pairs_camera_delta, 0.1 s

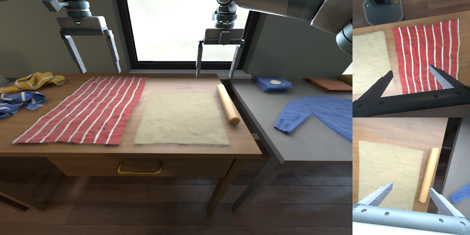R 161 -180 556, 0 76 65, 100 0 0, 128. L -299 -189 519, 0 76 65, -100 0 0, 128. Base. Head 0 40. Camera 1196, 0 -76 -65

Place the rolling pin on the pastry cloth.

R: position x=+21 y=+6 z=+13 rotation rx=-0.1 ry=+0.4 rz=+0.3 grip=-39 | L: position x=+6 y=+7 z=-3 rotation rx=-0.1 ry=+3.8 rz=+3.1 grip=-36 | base forward=+0 left=+0 turn_left=+0.0 | head pan=+0.1 tilt=+0.0
